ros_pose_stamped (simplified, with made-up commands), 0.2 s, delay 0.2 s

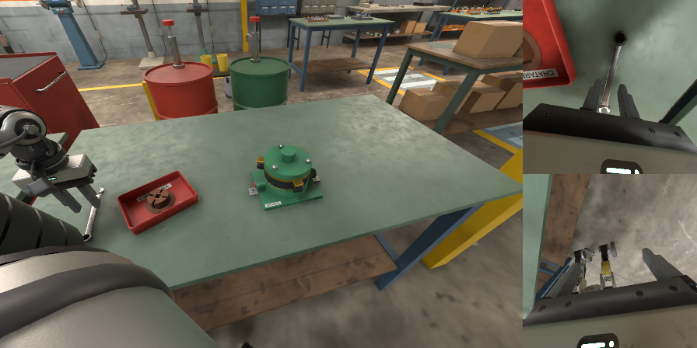R 341 -215 1067, 0 0 -100, 0 -100 0, 110. L 135 563 886, 0 0 -100, -81 58 0, 30. Base. Head 34 43. Camera 109 46 1273, 61 41 -68, 56 -83 0
right_pose: {position: {x: 0.3414, y: -0.2148, z: 1.0671}, orientation: {x: -1.000, y: 0.000, z: 0.000, w: 0.000}}
right_gripper: {position: 0.1100}
left_pose: {position: {x: 0.1347, y: 0.5627, z: 0.8858}, orientation: {x: -0.457, y: 0.890, z: 0.000, w: 0.003}}
left_gripper: {position: 0.0298}
base: {forward: 0.0000, left: 0.0000, turn_left: 0.000}
head: {pan: 0.595, tilt: 0.750}

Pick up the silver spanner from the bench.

left_pose: {position: {x: 0.1355, y: 0.5633, z: 0.8745}, orientation: {x: -0.468, y: 0.884, z: 0.001, w: -0.002}}
